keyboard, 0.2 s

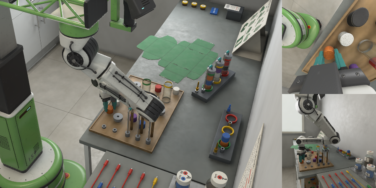R -93 1280 1374, 0 100 0, 90 0 43, 35. Base. Camera 2121, 4 65 76, 100 -6 0

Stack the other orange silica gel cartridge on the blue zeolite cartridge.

> d1 r3 x4
